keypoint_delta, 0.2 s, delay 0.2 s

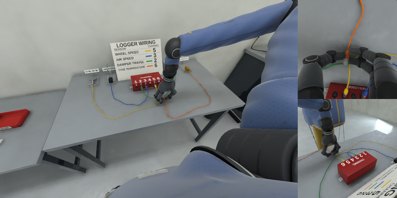R 108 558 490, -2 100 -1, -92 -2 -39, 7, tips 0 -16 158, 15 13 160, -15 13 160. Camera 1435, 0 74 67, 100 0 0

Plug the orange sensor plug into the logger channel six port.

R525469538442497482455488489t500507496i500494497m500494497
